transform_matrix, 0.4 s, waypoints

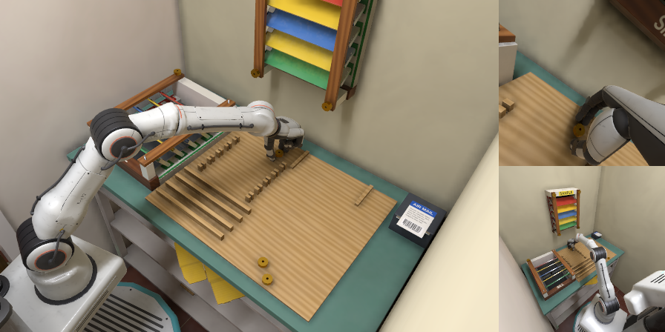R 738 -377 31, 5 -1 -100, 96 -26 5, 42, tips 21 34 176, 34 98 178, 9 98 178, -14 57 94, -30 56 84. Base. Camera -261 -710 1034, 64 28 -72, 42 -91 2
matrix: 0.260 0.964 0.050 0.738 0.966 -0.260 -0.011 -0.377 0.002 0.051 -0.999 0.031; gripper: 0.042; thumb: 0.021 0.034 0.176; index: 0.034 0.098 0.178; middle: 0.009 0.098 0.178; ring: -0.014 0.057 0.094; little: -0.030 0.056 0.084
base: 0.000 0.000 0.000

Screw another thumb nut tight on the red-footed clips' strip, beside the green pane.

matrix: 0.260 0.964 0.050 0.737 0.966 -0.260 -0.012 -0.377 0.001 0.051 -0.999 0.029; gripper: 0.037; thumb: 0.021 0.038 0.177; index: 0.034 0.095 0.178; middle: 0.009 0.096 0.178
